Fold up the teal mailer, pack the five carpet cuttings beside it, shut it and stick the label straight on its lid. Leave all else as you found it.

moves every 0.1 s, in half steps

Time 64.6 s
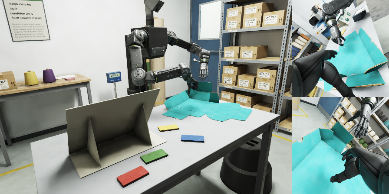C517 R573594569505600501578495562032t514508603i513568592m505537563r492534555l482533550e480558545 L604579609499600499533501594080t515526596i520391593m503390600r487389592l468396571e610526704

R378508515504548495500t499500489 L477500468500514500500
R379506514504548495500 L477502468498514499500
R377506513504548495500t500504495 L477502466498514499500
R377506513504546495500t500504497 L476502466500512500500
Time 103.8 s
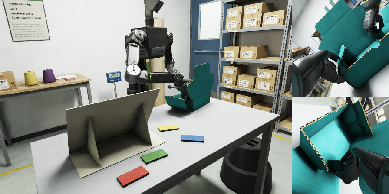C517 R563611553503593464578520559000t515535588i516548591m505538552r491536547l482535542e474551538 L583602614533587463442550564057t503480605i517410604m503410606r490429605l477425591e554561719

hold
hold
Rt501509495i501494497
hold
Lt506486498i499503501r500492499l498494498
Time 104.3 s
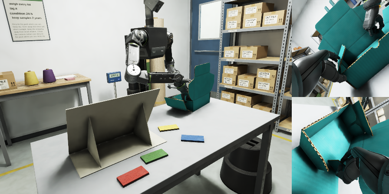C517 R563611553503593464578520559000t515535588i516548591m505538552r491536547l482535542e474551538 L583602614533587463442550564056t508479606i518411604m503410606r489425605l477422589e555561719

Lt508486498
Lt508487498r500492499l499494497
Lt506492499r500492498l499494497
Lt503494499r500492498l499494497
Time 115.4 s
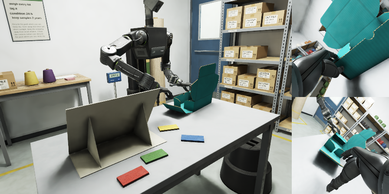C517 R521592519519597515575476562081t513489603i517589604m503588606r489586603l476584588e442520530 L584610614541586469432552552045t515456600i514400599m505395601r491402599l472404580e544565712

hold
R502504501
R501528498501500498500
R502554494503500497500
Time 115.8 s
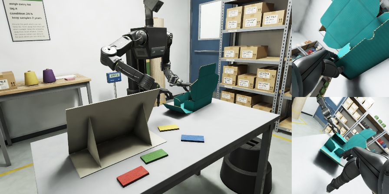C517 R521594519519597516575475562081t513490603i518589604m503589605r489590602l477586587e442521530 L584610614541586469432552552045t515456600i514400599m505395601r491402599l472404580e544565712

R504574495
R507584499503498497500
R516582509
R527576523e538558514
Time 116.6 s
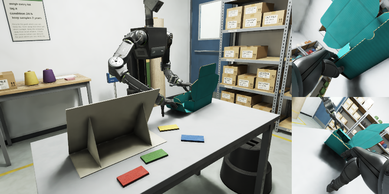C517 R529611526522596518573471562081t513490603i518589604m503589605r489590602l477587586e451538534 L584610614541586469432552552046t515456600i514400599m505395601r491402599l472404580e544565713

R552452551 Lt498494497i497500500m500507503r496508503
R552444551 Lt497494497i497499499r496508503
R552444552 Li497499499m501507503r497508503
R553448553 Lr501508503
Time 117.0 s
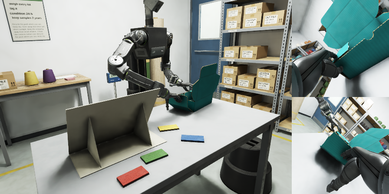C517 R537603533522596518573471561081t513490603i518589604m503589605r489590602l477587586e451535532 L584610613541586469432551552046t512454599i513398597m504394600r485406601l471403579e544565712

R556458557m500501500 Lt500494497r504507502l500498498
R559466560
R563476562
R565484562 Li497500500r505499500l499498498
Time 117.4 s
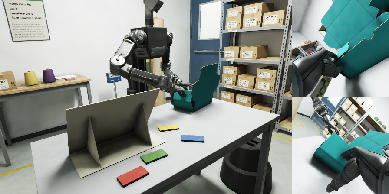C517 R546598542522596519573471561081t513490603i518589604m503589605r489590602l477587586e454536531 L584610614541586469432551552044t512452599i513398597m504394600r486407601l472403579e544565712

R566494565502500496500e540526502 Li496499499
R564502564505500493500e543532507 Lr505500501l498498498
R553518553506500492500 Lt501495497m501505502r505503501
R541530541505500493500 Lt499494496r505505502l499499499
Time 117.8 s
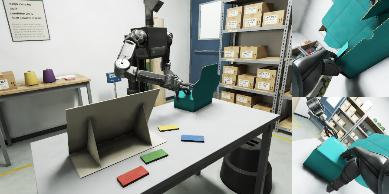C517 R556598552525595521572468561081t513490603i518589604m503588606r489590602l477587586e460541532 L584610614541586469431551552044t512451598i513396596m504393600r487404601l470401576e544565712

R526532526504500495500m500502499 Lt500495497m501506503r505506502
Rm500502499 Lt495493496l499500500
Lt491494495
Rm501501500 Lt492495496m501506503
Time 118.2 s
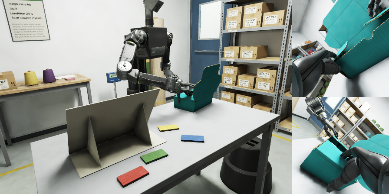C517 R558602554527594522572465560081t513490603i518589604m503590604r489590602l477587586e463545534 L584610614541586469431551552041t506447595i513395596m504392600r488405601l469400576e544565712

Lt496498498
Rm501500501 Lt501500500
Rm500500501 Lt502501501i496501500r503504501
hold
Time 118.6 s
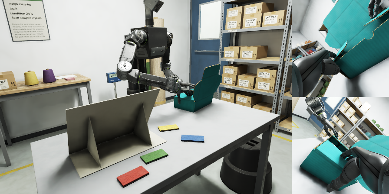C517 R558602554527594522572465560081t513490603i518589604m504591605r489590602l477587586e463545534 L584610614541586469431552551041t504447595i512395595m504392600r489405601l469400576e544565712

Rm500499501
hold
L500508500503504503500t499500500l500501501
R498500499 L498508499503512503500t499499499
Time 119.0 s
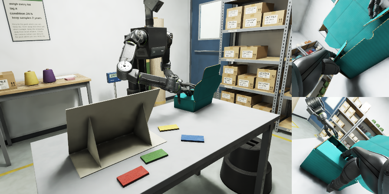C517 R558602554527594522572465560081t513490603i518589604m504591606r489590602l477587586e463545534 L584610614541586469432551552041t504447595i512395595m503392599r489405601l469401577e544565713

R497500497m500498500 L496508498503522503500t498499499
L496508498501528503500
R497502497 L496508498500530504500
R497502497m500497500 L496508498502532505500t501499500
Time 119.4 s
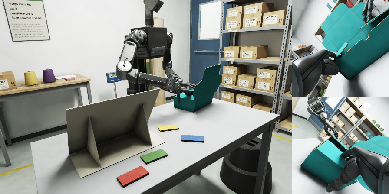C517 R558601553527594522572465560081t513490603i518589604m504592605r489590602l477587586e462544534 L584610613537585463440552561041t501447594i512395595m503392599r489406601l469401577e549563716

R495502496 L496508498503532503500
R496502494m500496501 L496508498503534503500
R495502496 L496508498503530503500
L497508501503522503500
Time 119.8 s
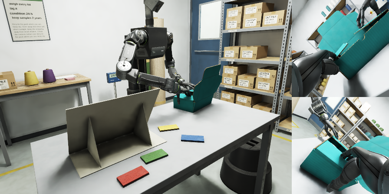C517 R557602553527594522572465560081t513490603i518589604m503590605r489590602l477587586e462544534 L583610613530586458451551570042t503447594i511394595m502391599r489407602l469401577e555561719

R498500499m500497501
Lr502501500
hold
Rm500498500
hold
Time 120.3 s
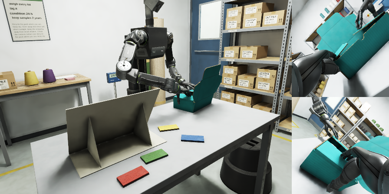C517 R557602553527594522572465560081t513490603i518589604m503589605r489590602l477587586e462544534 L583610613528586457453551571042t503447594i511394595m502390599r489408602l469401577e557560719

hold
R497502497 L504492517
R493502495 L514476534
R492500494 L525462548506498502500e545454543
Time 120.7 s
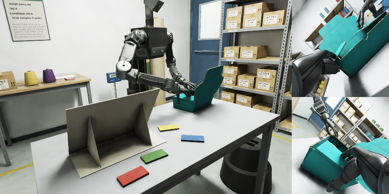C517 R557602552527594522572465560081t513490603i518589604m504590605r489590602l477587586e461544534 L584608616528586458453550572039t503447594i511396596m502394601r491408602l469401577e559558721

R492500494 L536454552508494501500
L550452552514488502500
L561452550519484502500
L567452548523480501500
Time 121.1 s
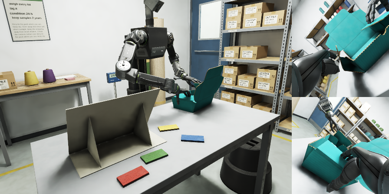C517 R556602551527594522572465560081t513490603i518589604m503590605r489590602l477587586e461544534 L593601624529589466447545572037t503446594i511398597m502396602r491408602l469401577e567550727

L566454543523478501500
L549464532520484500500
hold
hold
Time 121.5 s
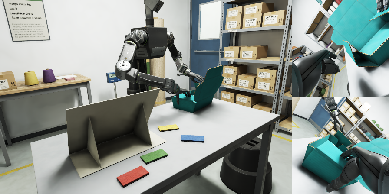C517 R556602551527594522572465560081t513490603i518589604m503590605r489590602l477587586e461544534 L600596629531592477441537572037t503446594i511398597m502396602r491408602l469401577e575545729

Rm499496501
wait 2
Rm500496501
hold
L499500502
Rm500496501 L501500503
hold
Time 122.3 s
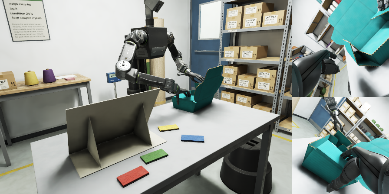C517 R556602551527594522572465560081t513490603i518589604m503590605r489590602l477587586e461544534 L601596629532592478441537572037t503446594i511398597m502396602r491408602l469401577e575544729

Rm500495501
hold
hold
Lt500502501i498499499
Lt501514508i501503502m502504502
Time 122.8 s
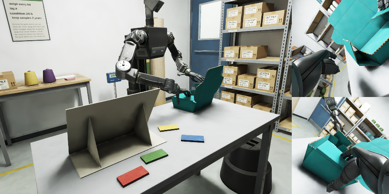C517 R556602551527594522572465560081t513490603i518589604m503590605r489590602l477587586e461544534 L601596629532592478441537572038t503447595i511398597m502396602r491408602l469401577e575544729

Lt504535513i503508505m502508503l501502502
Lt506548510i503511506m501511503r499501500l504506505
Lt506546503i505510505m500511502l505506506
Lt506535497l506507506
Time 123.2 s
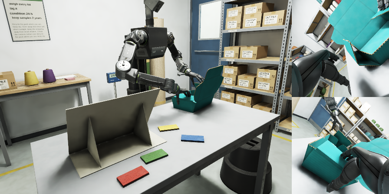C517 R556602551527594522572465560081t513490603i518589604m503590605r489590602l477587586e461544534 L601596629532592478441537572075t509496606i516410604m503408605r490409602l473407582e575544729

Ll505505504
hold
Ll501502501
L494498489
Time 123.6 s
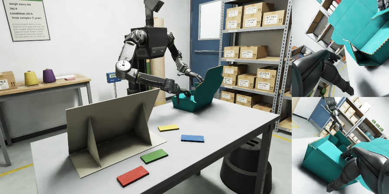C517 R556602551527594522572465560081t513490603i518589604m503590605r489590602l477587586e461544534 L601596629532592478441537572080t513510603i518411604m503410605r490410602l476412586e575544729

L484494467
L473492447
L467490436l500501501e486558446
L461496433e481560442
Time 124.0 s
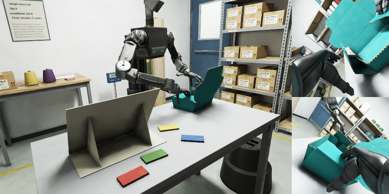C517 R556602551527594522572465560081t513490603i518589604m503590605r489590602l477587586e461544534 L597595621532592478441537572080t513510603i518411604m503410605r490409602l476412586e573550724

L456506435498500499500l501500500e475558441
L454522444
L455536453l500499500
L463546465
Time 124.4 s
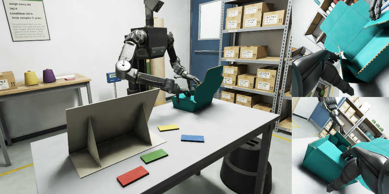C517 R556602551527594522572465560081t513490603i518589604m503590605r489590602l477587586e461544534 L590598613532592478441538571080t513511603i517411604m503410605r490409602l477413586e568559715

L472552475
L481544483
hold
L494516498
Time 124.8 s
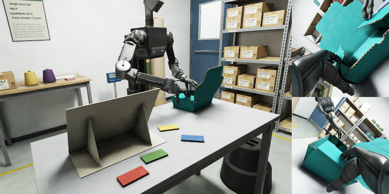C517 R556602551527594522572465560081t513490603i518589604m503589605r489590602l477587586e461544534 L587604610533592477442539571080t513511603i517406602m503409605r490409602l476412586e564563712

Li501506502
Li501507503m501502501
Li501509503m501503501
Li501510504m501504501
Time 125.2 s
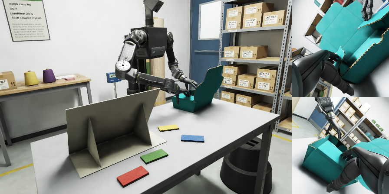C517 R556602551527594522572465560081t513490603i518589604m503589605r489590602l477587586e461544534 L587604610533591476442540571080t513511603i518406602m503408605r490409602l476412586e563563712

Li500511504
Rm501497500 L505502504506498502500i500512504m501505501
L510490507506498501500i500513504
L515490511507496499500i500513504m500505501
L514502513508496497500i500512504m500502501
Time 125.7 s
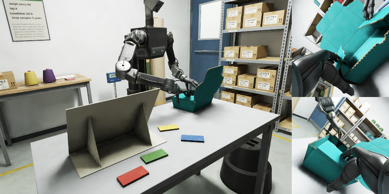C517 R556602551527594522572465560081t513490603i518589604m504589605r489590602l477587586e461544534 L588603610534591478441539571080t513511603i518410604m504412606r490409602l476412586e564563712

R493488495497500503500m500497501 L507510509508496497500i500511503m499499500
R485466485492502508500m499498501 L499512502m500497500
R480448476488502512500 L492510494505498498500m500498499
R481438474485504515500 L489508491505498498500
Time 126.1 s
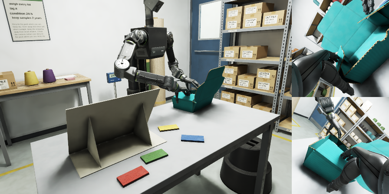C517 R554598549524595519573469561081t513490603i518589604m504588606r489590602l477587586e459540532 L588603610536591480441539571080t513511603i517409603m504411606r490409602l476412586e563563711

R491434481480504517500 L488508488i500512504
R501436492474506519500 L487508490506498501500i500513503
R514438504470510520500m500501499 L489506491507498499500
R524440510463512521500m500502499 L489506491i501513503e497510481
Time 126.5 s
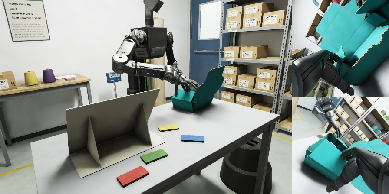C517 R553588546514599507577485561081t513490603i518589604m503587606r489590602l477587586e458532527 L586603608538591482441539571080t513511603i517410604m504411605r490409602l476412586e561565709

R530442515460514522500m500503499 L489506491e499508482
R536442518458516521500m500502500 L488506493504498500500i502513503
R530450515462514517500 L489506495504498500500i501514503
R519466510
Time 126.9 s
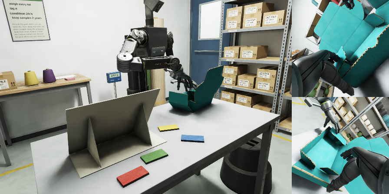C517 R557580548502599485582507557081t513490603i518589604m503590605r489590602l477587586e467532525 L585604606539590483441539571080t513511603i518412604m504411605r490409602l476412586e560567706

R508482506487506505500 Li501513503
Li501513503
Li501512503
hold
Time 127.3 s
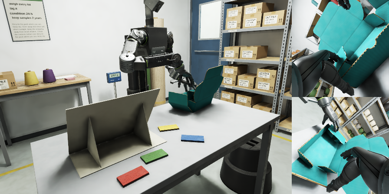C517 R558577548499598479583512554081t513490603i518589604m503589605r489590602l477587586e469532525 L584603606540590484441539571080t513511603i518413605m504411605r490409602l476412586e559567706

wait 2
Rm500499500
Ri499500500m500487500r500493501l499500500
Ri497500500m500460488r500472498l501484505
Ri496500500m501453471r501449478l504458498
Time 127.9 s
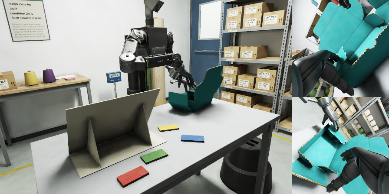C517 R558577548499598479583512554079t513490603i517589604m503573604r489580603l477583589e469532525 L584603606540590484441539571080t513511603i518413605m504411605r490409602l476412586e559567705

Ri496500500m502464460r502453458l506448475
Rm502484469r500473460l504464458
Rr500492476l501489467 Li500511502
Rr501501492l500500486
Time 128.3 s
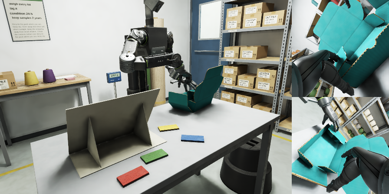C517 R558577548499598479583512554060t513489603i513588604m505537564r491533560l482532555e469532525 L584603606540590484441539571080t513511603i518413605m504411605r490409602l476412586e559567705

Rm500500498r500500496l500501496
hold
Rr500500498l500501498 Li500512503
hold
Rl501500499
Li500511502
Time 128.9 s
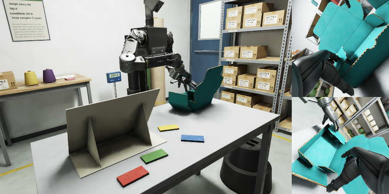C517 R558577548499598479583512554060t513490603i513588604m505537562r491534556l482533550e469532525 L584603606540590484441539571080t513511603i517413605m504411605r490409602l476412586e559567705

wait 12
Li501512503
hold
Li501511502
Li501511502
L500506504
hold
Li500512503
hold
Li500511502
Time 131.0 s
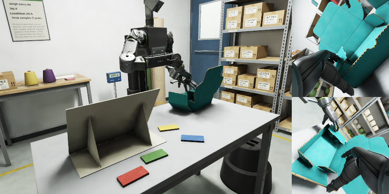C517 R558577548499598479583512554060t513490603i513588604m505537562r491534556l482533550e469532525 L584603606540590484441539571080t513511603i518413605m504411605r490409602l476412586e559567705

Li500511502
hold
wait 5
R507514505496500500500t500508501i500497501 L501504503t500497501i500512503m500504500r499504500l500502501
R511528509493500501500t500511498i500492499 L502504501t500491501i500513501m500510500r499510500l500506504
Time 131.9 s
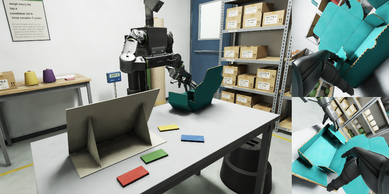C517 R559579548499598478583513554055t513494604i513586605m505537562r491534556l482533550e469532525 L584603606540590484441539571080t513509604i517414605m504413605r490412602l476413586e559567705

R516540513490500502500t500514492i500488493 L504502500t500489501i500514501m500513500r500513500l500508504
R516544513488500502500t500513487i500488489 L505502498t500488500m500513500r500512500
R518544514488500502500t500511489i500490488 L504502500t500494500i500508501m500504500r500505500l501505502
R516544513488500502500t499502499i500498499 L504504500t500492500i500509501m500504500r500504500l501506502
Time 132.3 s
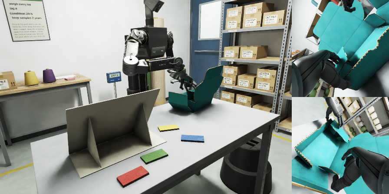C517 R562586550497596473583517553031t513510592i513570594m505537562r491534556l482533550e473537527 L585603605540590484441539571065t513497604i517418605m503421605r489424602l477421590e560567705

R517544512488500502500t500508499i501492499m500500498r500500498l500500498 L504504500t501480499i500516501m500509500r500504500l501506502
R514546508488500502500t500502498i501497497m500500501r501500500l500500499 L505502498t502468495i500523500m500512499l500505501
R512544503t500501496i500499495m500500501l500500501 L506502496t502469494i500524500m500512499r500503500
R507544499494500499500t500499498i500501497m500500501r500500501l500500501 L505502498t502477494i500525499m500514499r500504500l500504500
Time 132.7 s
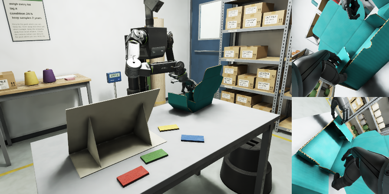C517 R564593550496595468583521552027t513512591i513567591m505537563r492534555l482533550e477541529 L585602604540590484441539571032t513474602i517427605m503431604r489429602l477427592e560567704

R502544494 L506504496t501490497i500519498r500509500l500508500
R500544489 L506504496t500499500i500515498m500507500r500512500l500511500
R499544487 L506504496t500505501i500510499m500503500
R499544487 L507504499t500504501i500508500m500501501
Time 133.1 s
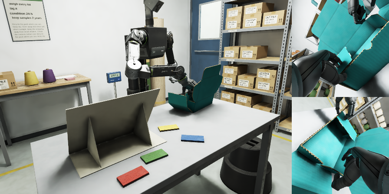C517 R564600549497594467583521552027t513512591i513567591m505537562r492534555l482533550e477543531 L586602603540590484441539571029t513477603i517433605m503438604r490440602l477438592e560568703

R499542487 Lt500504501i500506500
R498538488 Lm500501501r500502500l500502500
R498538488 L504506502t500502501
R498534488 Ll500502500
